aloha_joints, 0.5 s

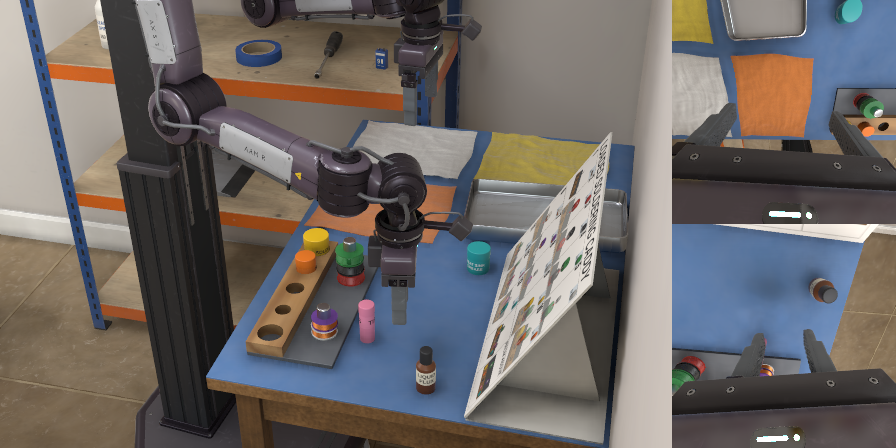R joints 3 4 13 81 -39 -85 10, 451 -289 890, 0 0 -100, 27 -96 0, 45. L joints -12 0 -17 118 -13 -107 29, 360 107 1024, 0 0 -100, 0 -100 0, 110. Torso joints 944. Base. Camera 809 -1360 1755, -33 78 -54, 93 37 -4
[-0.211, -0.008, -0.294, 2.064, -0.231, -1.871, 0.507, 1.00, 0.060, 0.074, 0.233, 1.420, -0.685, -1.478, 0.174, 0.41, 0.944, 0.000, 0.000, 0.000]

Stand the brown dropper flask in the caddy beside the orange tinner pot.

[-0.212, -0.007, -0.294, 2.066, -0.231, -1.871, 0.508, 1.00, 0.247, 0.147, 0.242, 1.168, -0.569, -1.420, 0.199, 0.41, 0.944, 0.000, 0.000, 0.000]
